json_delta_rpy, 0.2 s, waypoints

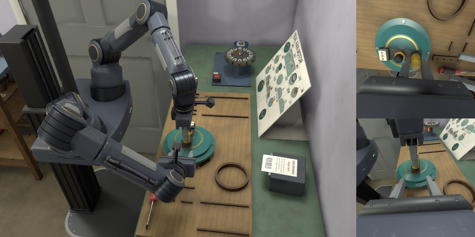R 454 -254 142, 1 91 -42, 100 -1 0, 52. L 455 -151 135, 0 0 -100, 0 -100 0, 25. Base. Camera 605 -986 958, -15 74 -66, 99 15 -6

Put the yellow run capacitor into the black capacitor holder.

{"right": {"position": {"x": 0.0, "y": -0.1, "z": 0.0}}, "left": {"position": {"x": -0.2, "y": -0.1, "z": 0.2}, "rotation": {"roll": -0.1, "pitch": -0.1, "yaw": 0.0}, "grip": 0.37}, "base": {"forward": 0.0, "left": 0.2, "turn_left": 0.0}}
